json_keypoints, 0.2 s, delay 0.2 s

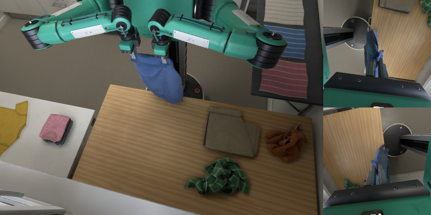R 342 -76 1241, 0 0 -100, -100 0 0, 7. L 346 72 1242, 0 1 -100, 100 0 0, 7. Base. Camera 916 263 1984, -40 -18 -90, -23 97 -9
{"right": {"points": [342.2, -76.3, 1361.4, 355.4, -75.7, 1241.4, 328.2, -75.6, 1241.5]}, "left": {"points": [345.7, 71.4, 1361.8, 359.9, 72.4, 1241.9, 332.6, 72.5, 1241.8]}, "base": [0.0, 0.0, 0.000]}

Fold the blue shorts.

{"right": {"points": [377.1, -76.6, 1335.9, 389.2, -76.1, 1215.8, 364.4, -76.0, 1215.9]}, "left": {"points": [380.1, 71.6, 1336.0, 393.0, 72.7, 1216.1, 369.0, 72.7, 1216.0]}, "base": [0.0, -0.1, 0.000]}
